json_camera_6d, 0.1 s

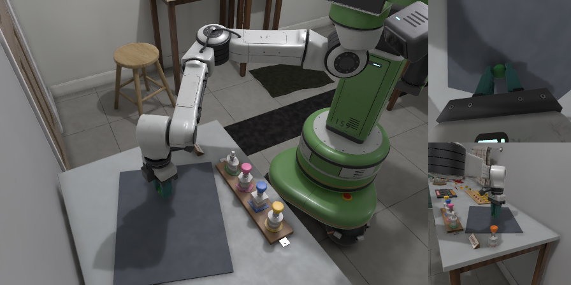R -144 133 940, -1 71 70, 64 54 -54, 28. Base. Camera 802, 1 -71 -70
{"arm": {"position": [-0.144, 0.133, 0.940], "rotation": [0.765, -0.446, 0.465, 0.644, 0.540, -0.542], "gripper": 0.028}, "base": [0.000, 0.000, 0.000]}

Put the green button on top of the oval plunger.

{"arm": {"position": [-0.131, 0.095, 0.913], "rotation": [0.764, -0.447, 0.465, 0.645, 0.539, -0.542], "gripper": 0.018}, "base": [0.000, 0.000, 0.000]}
